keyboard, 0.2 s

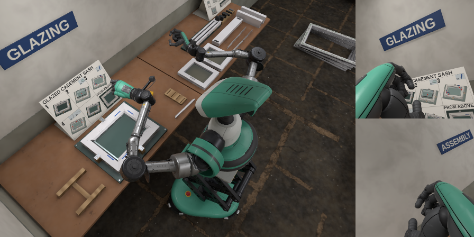R -10 868 1126, -96 22 15, 6 -37 93, 11, tips 17 29 107, 17 66 108, 6 44 74, -10 40 66, -21 39 59. L -261 915 771, -46 74 48, 79 59 -16, 12, tips 17 -28 107, 18 -66 107, 6 -44 74, -10 -40 66, -21 -39 60. Base. Camera 1263, 4 84 54, 100 -5 0

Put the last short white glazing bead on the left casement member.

L> d29 f16 w34 k2 e2 l2
